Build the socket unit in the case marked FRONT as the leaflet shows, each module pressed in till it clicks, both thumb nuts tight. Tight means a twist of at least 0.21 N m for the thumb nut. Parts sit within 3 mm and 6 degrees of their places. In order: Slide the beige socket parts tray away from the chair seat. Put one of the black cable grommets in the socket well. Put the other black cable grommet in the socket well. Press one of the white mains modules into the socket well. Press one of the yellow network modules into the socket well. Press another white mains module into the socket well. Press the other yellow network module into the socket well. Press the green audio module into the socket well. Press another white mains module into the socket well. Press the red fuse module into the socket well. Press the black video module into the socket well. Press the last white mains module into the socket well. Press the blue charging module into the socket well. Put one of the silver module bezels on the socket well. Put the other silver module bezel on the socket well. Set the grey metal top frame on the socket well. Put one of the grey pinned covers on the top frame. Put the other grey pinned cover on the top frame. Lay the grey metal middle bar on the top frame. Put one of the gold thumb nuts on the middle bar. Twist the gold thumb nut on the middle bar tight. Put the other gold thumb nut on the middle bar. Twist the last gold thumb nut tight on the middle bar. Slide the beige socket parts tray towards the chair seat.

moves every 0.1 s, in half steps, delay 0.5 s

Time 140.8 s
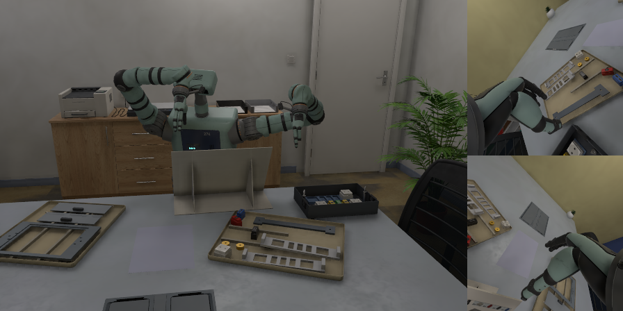C518 R450588616500600500485500401081t513490603i518589604m503590605e385552670 L559604616500600500511500599032t512491604i513430605m505463563e595595698

L500496503
R497496503 L500494503
R497484505e502484506 L500482506e500488500
R498464507e505464515 L499464508497500500500e500470506
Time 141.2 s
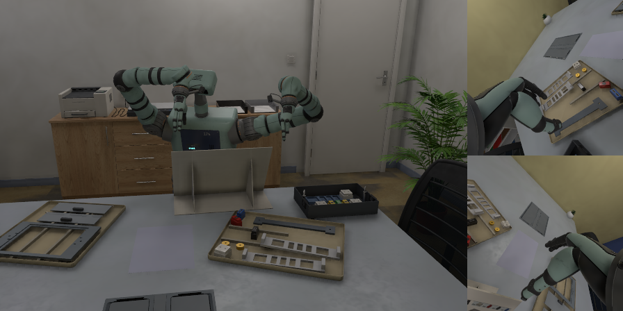C518 R450588616500600500485500401081t513490603i518589604m503590605e385552670 L549597611500600501514499599032t512491604i513430605m505463563e591589686

R501446510497500500500e507452518 L498448510e499450508
R499444508e509452513 L498444510e495442507
R497450503e509454511 L497448503e494438508
R496460498e508458509 L497458497e495438510
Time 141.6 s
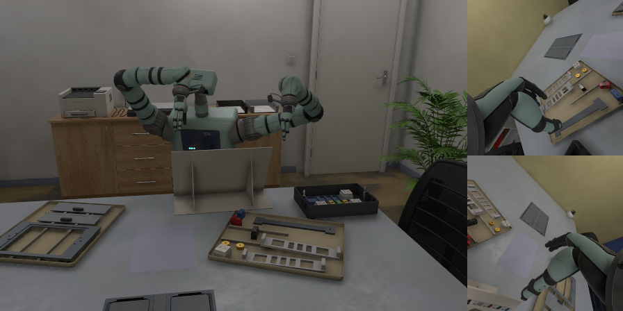C518 R450588616500600500485500401081t513490603i518589604m503590605e385552670 L549597611500600501514499599032t512491604i513430605m505463563e591589686

R496470495e507462505 L498468494e495440512
R498484494502500499500e504470499 L497482497500500500500e498448513
R497496497 L497496500
L498500501500500500500
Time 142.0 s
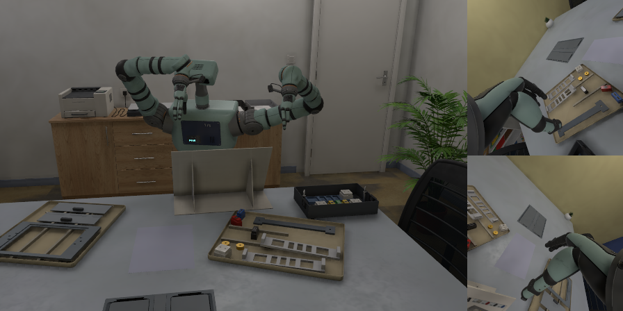C518 R450576617500600499485499401081t513490603i518589604m503590605e387542675 L549585612500600499514501599032t512491604i513430605m505463563e591580687

hold
hold
hold
B500499496
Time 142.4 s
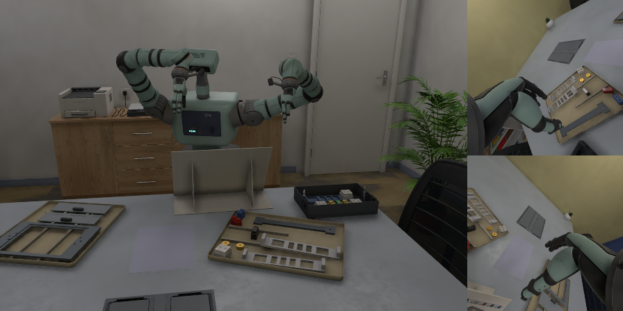C518 R450571616500600500485500401081t513490603i518589604m503590605e388533677 L549580611500600500514500599032t512491604i513430605m505463563e590567690

B500496484
B499492467
B499488451
R490498503 B499486442
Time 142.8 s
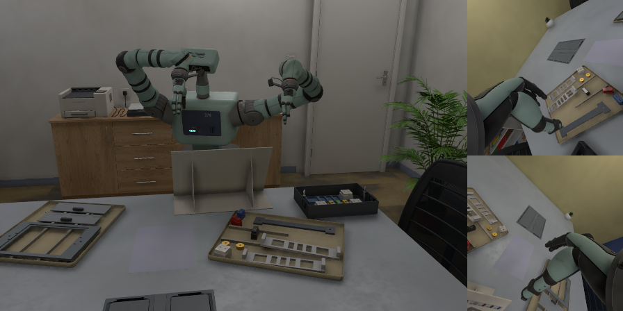C518 R450572615500600500485500401081t513490603i518589604m503590605e388533676 L549581610500600500514500599032t512491604i513430605m505463563e590567690

B499486441
B499487447
B499490459
B499495477
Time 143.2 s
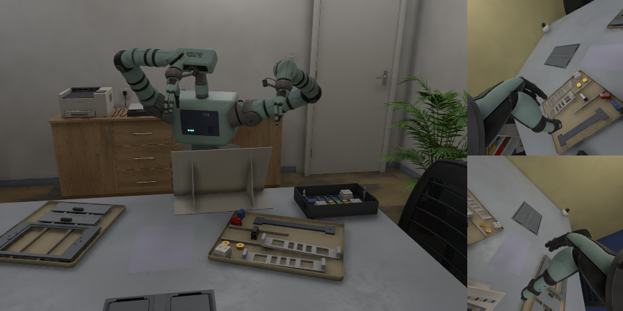C518 R440572618500600500478500402081t513490603i518589604m503590605e383533681 L538581606499600500521500598032t512491604i513430605m505463563e585567684

hold
L506498500
hold
hold
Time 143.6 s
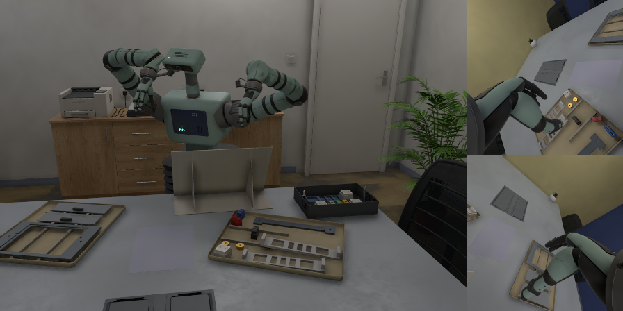C518 R413572626501600500462500407081t513490603i518589604m503590605e369533697 L508581597500600500537500593032t512491604i513430605m505463563e569567666

hold
hold
hold
hold
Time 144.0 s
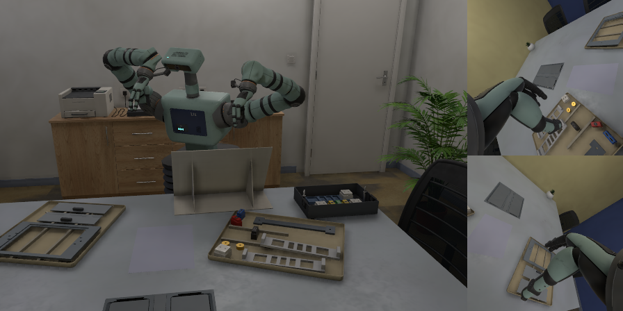C518 R411572627500600500460500408081t513490603i518589604m503590605e366533702 L505581596500600500540500592032t512491604i513430605m505463563e565567663

hold
hold
R498490504 L498488504
R499474508e505480506 L499472508e501472507
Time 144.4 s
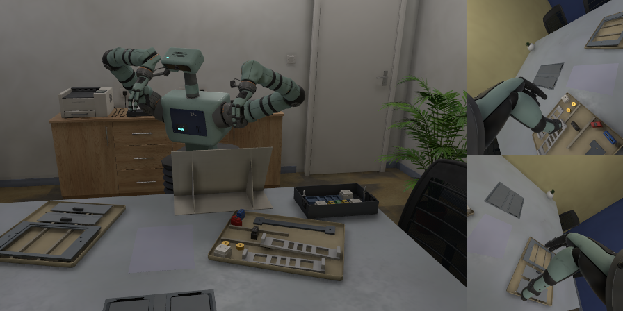C518 R410572627500600500460500408081t513490603i518589604m503590605e366533702 L505581597500600500540500592032t512491604i513430605m505463563e565567663

R499458508498500501500e509460511 L499458508498500501500e500446516
R501452507e511452509 L501452507e498426523
R500462506e508462503 L500460506e494422524
R496478498e504476499 L497474500e491434521
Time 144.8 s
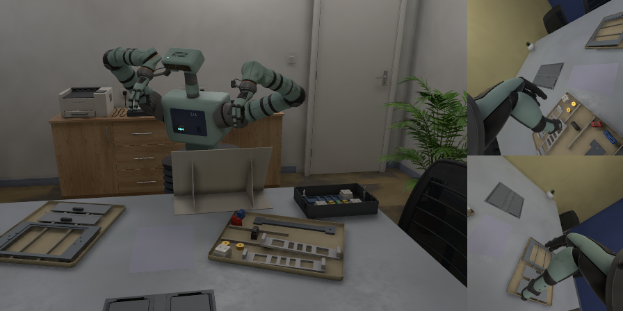C518 R411572627500600500460500408081t513490603i518589604m503590605e366533702 L505581596500600500539500592032t512491604i513430605m505463563e565567663

R495496494502500499500 L498494494502500499500e490460513
Le494486505
hold
hold
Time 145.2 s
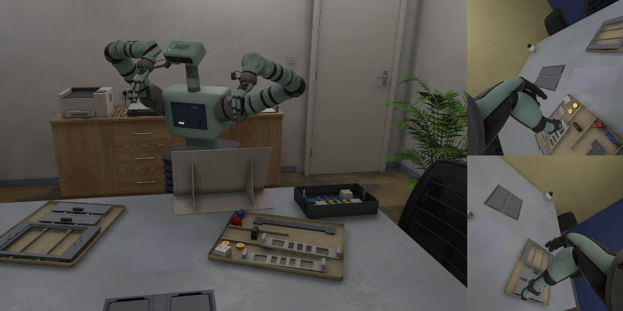C518 R411563628499600499460499408081t513490603i518589604m503590605e368525704 L505572597499600499540501592032t512491604i513430605m505463563e565557665

hold
hold
L498494501497498503500
L501492489494494505500
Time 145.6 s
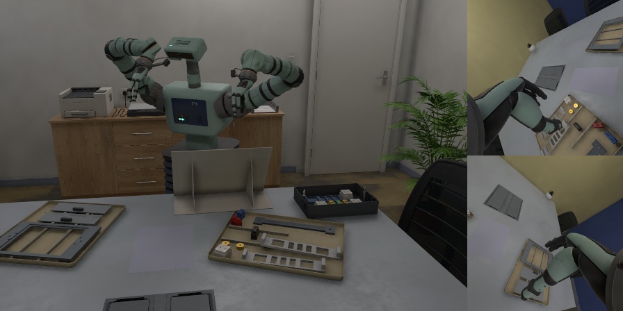C518 R411562627500600500460500408081t513490603i518589604m503590605e369522704 L505571596500600500540500592032t512491604i513430605m505463563e564547669

L505488475488492510500
L507482462482490516500
L511476451476486521500
L513468441470484526500e507514499
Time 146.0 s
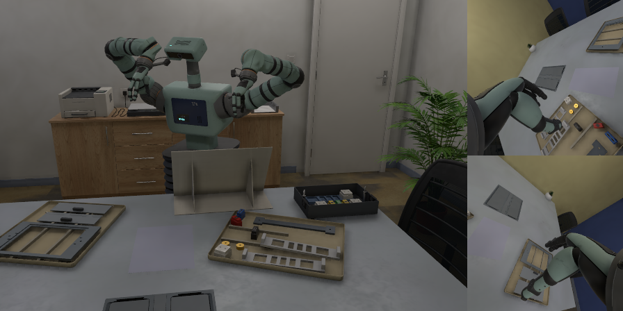C518 R411562627500600500460500408081t513490603i518589604m503590605e369522704 L505571596499600500540501592032t512491604i513430605m505463563e564548669

L518462435463484531500e509518498
L521454429456486532500e512526495
L523446428452490533500e512530490
L525442431448494534500e511534488
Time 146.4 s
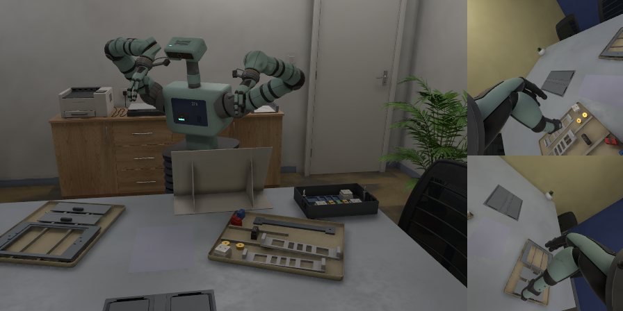C518 R411562627500600500460500408081t513490603i518589604m503590605e369522704 L506568588490599489532514594032t512491604i513430605m505463563e565550668

L525442440442498531500e511540485
L519446452440506525500e508542482
L513462463438514514500e505544478
L501488473438520495500e501550473
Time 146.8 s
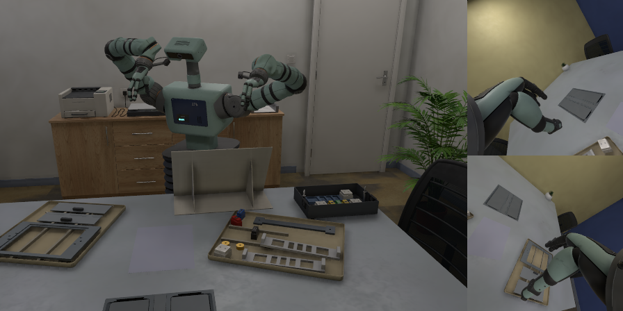C518 R411562627500600500460500408081t513490603i518589604m503590605e369522704 L509559572471587461516545588032t512491604i513430605m505463563e567554668

L482522482442526476500e496554467
L461556491448530460500
L440580504453538451500
L425604520460546447500
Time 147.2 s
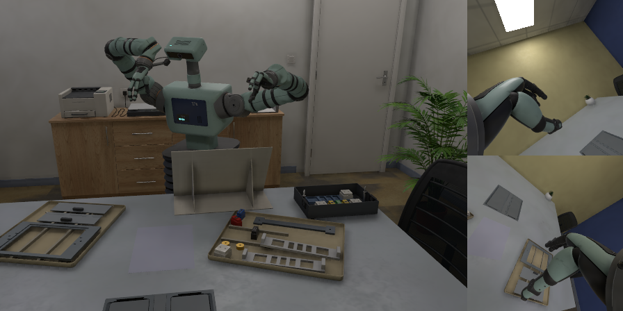C518 R411562627500600500460500408081t513490603i518589604m503590605e369522704 L514547558454557431504578562032t512491604i513430605m505463563e569561665

L416624535469554442500
L417642547478560437500
L426654558487564435500
L445658565495566436500
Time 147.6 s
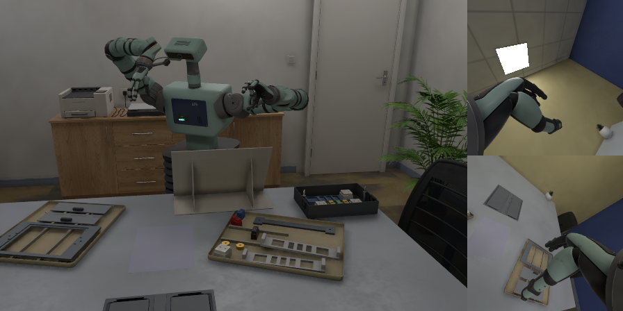C518 R411562627500600500460500408081t513490603i518589604m503590605e369522704 L508554554448537423532592522032t512491604i513430605m505463563e568570659

L466654571502564435500
L487642571509560434500e460504463
L507626567514556436500e456498461
L526606562515550437500
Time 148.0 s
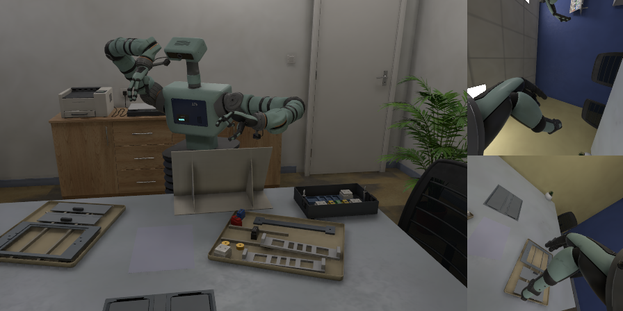C518 R411562627500600500460500408081t513490603i518589604m503590605e369522704 L490584562437546438569569481032t512491604i513430605m505463563e563577651

L537586553517542440500
L542566543519534445500
L543546535515528450500
L541532526513522457500
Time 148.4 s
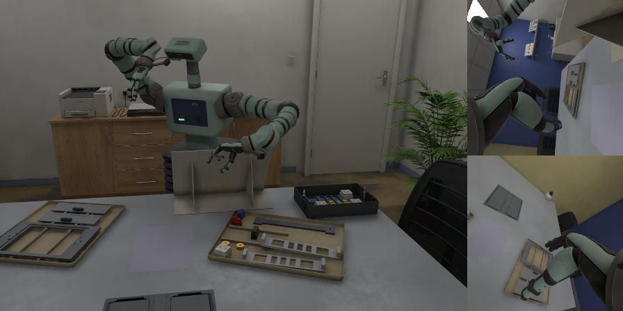C518 R411562627500600500460500408081t513490603i518589604m503590605e369522704 L485618577444576468578534447032t512491604i513430605m505463563e556581643

R498496504 L535520520511516464500
L527510516508512472500
L518504511504508480500
L508500506
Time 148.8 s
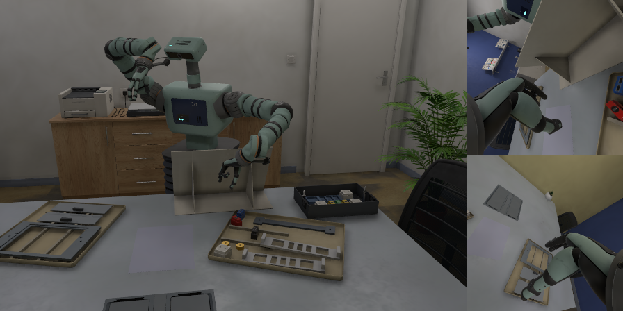C518 R411562627500600500460500408081t513490603i518589604m503590605e369522704 L494637588474596491568511428032t512491604i513430605m505463563e549580638

hold
hold
hold
R498508501e499512493 L500508503502500499500e496518495
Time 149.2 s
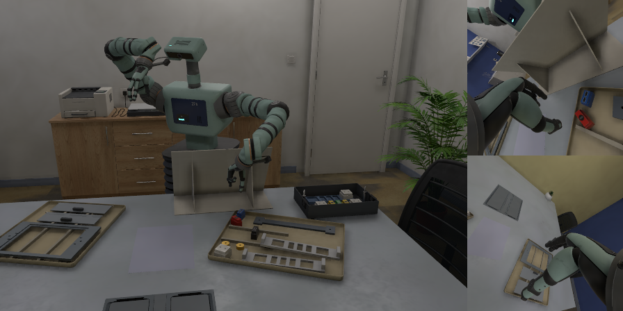C518 R411562627500600500460500408081t513490603i518589604m503590605e369522704 L502642591497600499561501421032t512491604i513430605m505463563e545579635

R497526500e497528490 L500526503e499540493
R496540498502500499500e492542488 L498538501e505554493
R497540500e492546488 L497538500e509556495
R498530504e492540491 L498528501e510550497
R501512510497500500500e496524495 L501512504e510534499
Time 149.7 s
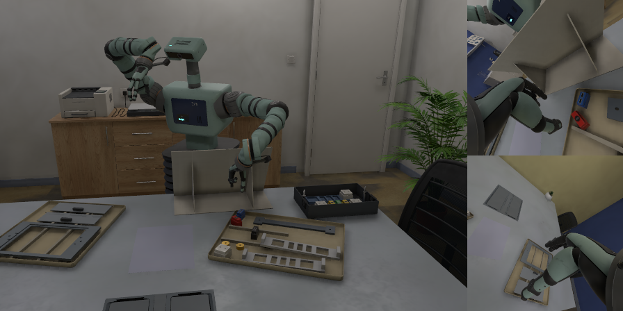C518 R411562627500600500460500408081t513490603i518589604m503590605e369522704 L503642591500600500560500420032t512491604i513430605m505463563e544579634

R502494512 L500494506498500501500e503514500
hold
L500496506
hold
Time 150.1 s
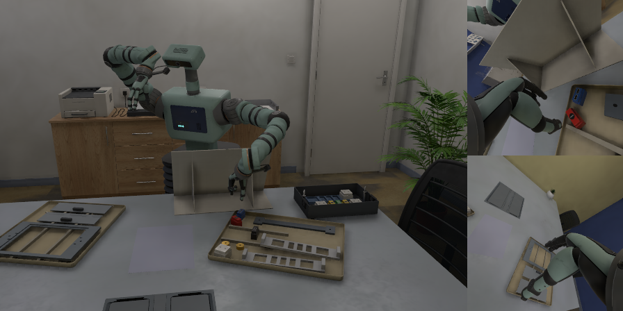C518 R410571626500600501460501408081t513490603i518589604m503590605e367530702 L503651591500600501560500420032t512491604i513430605m505463563e545589633

hold
L497538503t500503500i500497500
L498574507
L499582508i500498500
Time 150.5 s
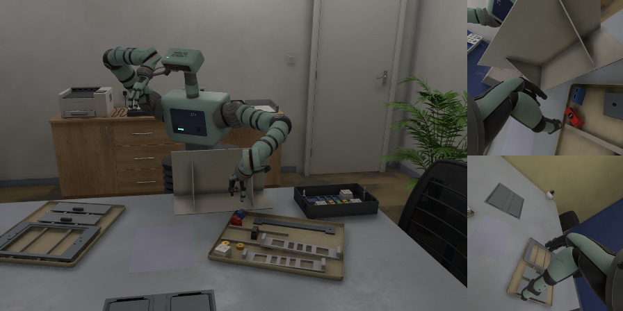C518 R411571627500600499460499408081t513490603i518589604m503590605e366532703 L503651592500600500560500420032t512491604i513430605m505463563e547593634

L500574506
L498560504
L498544504
L498522504
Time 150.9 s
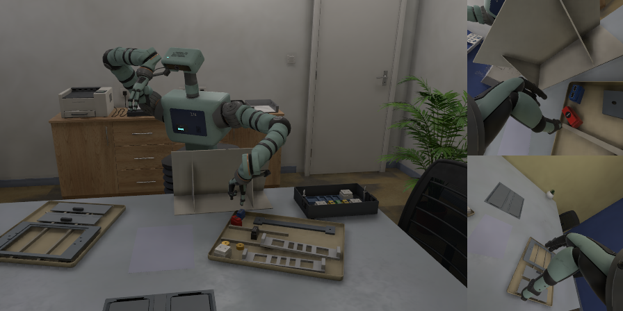C518 R411572627501600500460500408081t513490603i518589604m503590605e366532702 L503658592500600501560500420033t512492604i513429605m505463563e547594634

hold
hold
hold
Lt501496500i500502500
